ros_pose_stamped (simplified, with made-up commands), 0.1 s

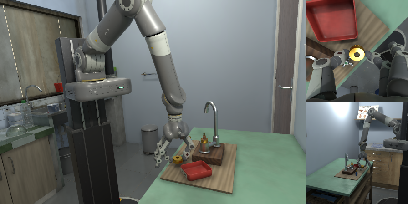R 422 198 54, 0 1 -100, -54 -84 0, 40, tips 0 -33 175, 30 95 176, 0 31 178, -30 94 176. Base. Camera 980 -363 473, -77 61 -20, 63 77 -8
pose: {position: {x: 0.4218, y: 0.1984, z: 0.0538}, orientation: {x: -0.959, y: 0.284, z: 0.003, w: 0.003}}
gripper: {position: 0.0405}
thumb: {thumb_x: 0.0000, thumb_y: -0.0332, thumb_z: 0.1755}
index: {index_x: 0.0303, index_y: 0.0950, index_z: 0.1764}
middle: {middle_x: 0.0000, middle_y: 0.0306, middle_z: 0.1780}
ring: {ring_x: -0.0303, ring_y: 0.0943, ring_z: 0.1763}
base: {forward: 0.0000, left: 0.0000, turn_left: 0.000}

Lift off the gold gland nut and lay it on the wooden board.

pose: {position: {x: 0.4212, y: 0.1953, z: 0.0351}, orientation: {x: -0.962, y: 0.274, z: -0.002, w: 0.000}}
gripper: {position: 0.0250}
thumb: {thumb_x: 0.0000, thumb_y: -0.0210, thumb_z: 0.1724}
index: {index_x: 0.0303, index_y: 0.0946, index_z: 0.1766}
middle: {middle_x: 0.0000, middle_y: 0.0116, middle_z: 0.1720}
ring: {ring_x: -0.0303, ring_y: 0.0943, ring_z: 0.1768}
base: {forward: 0.0001, left: 0.0000, turn_left: 0.000}
